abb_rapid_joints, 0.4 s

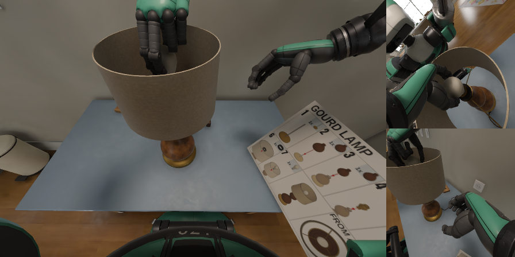R joints 96 80 -75 116 126 -63 9, 418 -177 347, -34 47 -81, 82 57 -1, 47, tips 15 16 124, 21 78 125, 4 78 125, -13 78 122, -27 80 110. L joints 142 11 -124 72 161 -115 -139, 415 62 420, 0 0 -100, 99 -17 0, 50, tips 15 -13 124, 24 -79 125, 6 -78 125, -10 -43 56, -22 -42 51. Torso joints 228. Base. Head 0 45. Camera 142 0 550, 60 0 -80, 0 -100 0
T_ROB_R: MoveAbsJ [95.7,80.2,-74.8,115.9,125.8,-62.6,9.0], vmax, fine, tool0;
T_ROB_R: g_MoveTo 46.9;
T_ROB_R: Set_thumb [14.7,15.7,124.3];
T_ROB_R: Set_index [21.1,77.6,125.3];
T_ROB_R: Set_middle [3.8,77.6,125.1];
T_ROB_R: Set_ring [-12.6,77.9,121.7];
T_ROB_R: Set_little [-27.1,80.3,109.6];
T_ROB_L: MoveAbsJ [142.5,10.6,-124.4,72.0,161.3,-115.4,-139.3], vmax, fine, tool0;
T_ROB_L: g_MoveTo 49.9;
T_ROB_L: Set_thumb [15.2,-13.4,124.1];
T_ROB_L: Set_index [23.7,-78.6,125.3];
T_ROB_L: Set_middle [6.5,-78.0,125.0];
T_ROB_L: Set_ring [-10.2,-42.7,56.1];
T_ROB_L: Set_little [-22.1,-42.1,51.0];
Set_torso [228.1];
Set_base [0.0,0.0,0.0];
Set_head [0.1,45.0];

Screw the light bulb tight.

T_ROB_R: MoveAbsJ [95.6,80.3,-74.8,116.0,125.8,-62.4,8.8], vmax, fine, tool0;
T_ROB_R: g_MoveTo 47.3;
T_ROB_R: Set_thumb [14.5,15.4,123.9];
T_ROB_R: Set_ring [-12.5,77.9,121.4];
T_ROB_R: Set_little [-27.4,80.7,109.0];
T_ROB_L: MoveAbsJ [148.0,5.1,-132.5,72.4,163.9,-115.3,-152.7], vmax, fine, tool0;
T_ROB_L: g_MoveTo 35.3;
T_ROB_L: Set_thumb [15.1,-27.9,122.3];
T_ROB_L: Set_index [22.7,-70.5,124.4];
T_ROB_L: Set_middle [6.5,-72.2,123.8];
T_ROB_L: Set_ring [-10.6,-42.1,56.6];
T_ROB_L: Set_little [-21.4,-41.3,50.7];
Set_base [-0.1,0.1,0.0];
